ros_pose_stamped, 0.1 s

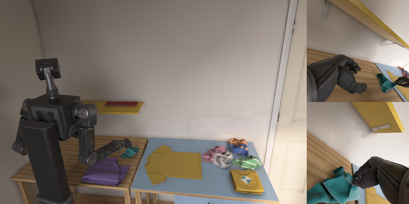R 486 -224 908, 45 -4 -89, 89 -9 46, 0, tips 12 30 106, 18 41 105, 2 41 107, -11 39 103, -23 40 92. L 399 175 1000, 12 -92 -38, -99 -16 7, 36, tips 13 -15 105, 18 -63 106, 3 -64 105, -10 -64 102, -23 -66 92. Base. Camera -928 -1002 1906, 87 33 -36, 33 -94 -5
right_pose: {position: {x: 0.4864, y: -0.2237, z: 0.9083}, orientation: {x: 0.720, y: 0.654, z: 0.158, w: 0.173}}
right_gripper: {position: 0.0000}
right_thumb: {thumb_x: 0.0122, thumb_y: 0.0300, thumb_z: 0.1056}
right_index: {index_x: 0.0182, index_y: 0.0413, index_z: 0.1053}
right_middle: {middle_x: 0.0020, middle_y: 0.0409, middle_z: 0.1073}
right_ring: {ring_x: -0.0108, ring_y: 0.0385, ring_z: 0.1026}
right_little: {little_x: -0.0234, little_y: 0.0397, little_z: 0.0917}
left_pose: {position: {x: 0.3987, y: 0.1746, z: 1.0001}, orientation: {x: 0.644, y: -0.523, z: 0.405, w: 0.384}}
left_gripper: {position: 0.0365}
left_thumb: {thumb_x: 0.0125, thumb_y: -0.0146, thumb_z: 0.1049}
left_index: {index_x: 0.0180, index_y: -0.0634, index_z: 0.1056}
left_middle: {middle_x: 0.0031, middle_y: -0.0640, middle_z: 0.1050}
left_ring: {ring_x: -0.0104, ring_y: -0.0643, ring_z: 0.1022}
left_little: {little_x: -0.0234, little_y: -0.0660, little_z: 0.0917}
base: {forward: 0.0000, left: 0.0000, turn_left: 0.000}

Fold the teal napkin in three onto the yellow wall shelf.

right_pose: {position: {x: 0.4862, y: -0.2231, z: 0.9122}, orientation: {x: 0.716, y: 0.656, z: 0.160, w: 0.175}}
right_gripper: {position: 0.0004}
right_thumb: {thumb_x: 0.0139, thumb_y: 0.0511, thumb_z: 0.0977}
right_index: {index_x: 0.0171, index_y: 0.0322, index_z: 0.1019}
right_middle: {middle_x: 0.0039, middle_y: 0.0338, middle_z: 0.1034}
right_ring: {ring_x: -0.0108, ring_y: 0.0384, ring_z: 0.1026}
right_little: {little_x: -0.0234, little_y: 0.0402, little_z: 0.0916}
left_pose: {position: {x: 0.3988, y: 0.1748, z: 0.9999}, orientation: {x: 0.644, y: -0.523, z: 0.405, w: 0.385}}
left_thumb: {thumb_x: 0.0124, thumb_y: -0.0147, thumb_z: 0.1049}
left_index: {index_x: 0.0180, index_y: -0.0633, index_z: 0.1056}
left_ring: {ring_x: -0.0104, ring_y: -0.0641, ring_z: 0.1031}
left_little: {little_x: -0.0233, little_y: -0.0659, little_z: 0.0917}
